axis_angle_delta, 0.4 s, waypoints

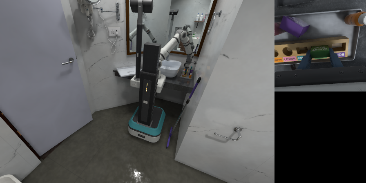R 505 -345 782, 0 1 -100, -100 7 0, 44. Base. Camera -1141 -257 1434, 77 30 -56, 38 -93 3

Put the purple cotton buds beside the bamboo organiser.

position: 0.0 0.0 0.1; rotation: 0.87 -0.48 0.04 0.1; gripper: 5.9
base: 0.0 0.0 0.0
